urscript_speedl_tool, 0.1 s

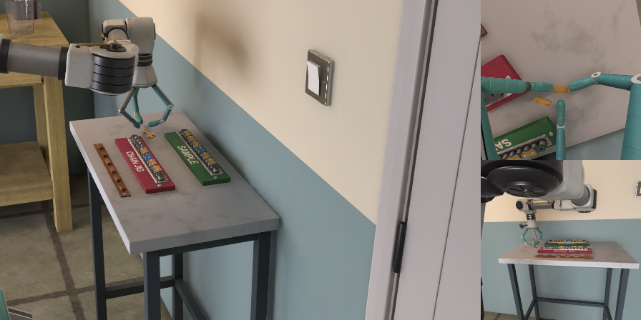R -253 759 1898, 0 100 0, 59 0 81, 28, tips 0 -20 167, 18 10 167, -18 10 167. Base. Camera 756, 1 40 92, 100 -3 0

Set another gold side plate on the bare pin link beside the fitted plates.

speedl(in_tool([-0.003, 0.002, 0.040, 0.00, 0.00, 0.00]), a=5)
rq_move(213)
set_thumb([0.000, 0.000, 0.000])
set_index([0.000, 0.000, 0.000])
set_middle([0.000, 0.000, 0.000])
set_base([0.000, 0.000, 0.00])
